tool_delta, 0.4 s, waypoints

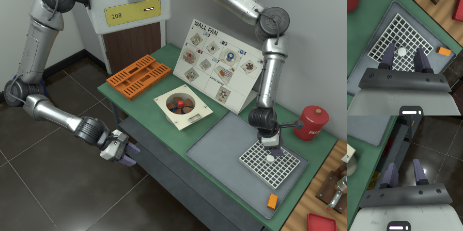R -142 790 457, 75 64 -17, -22 -1 -98, 38. L 404 838 527, 54 83 -17, -30 0 -96, 47. Base. Camera 958, 0 77 63, 100 0 0

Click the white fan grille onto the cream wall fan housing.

R501501500500500500500 L476498542499500501500 B500500500
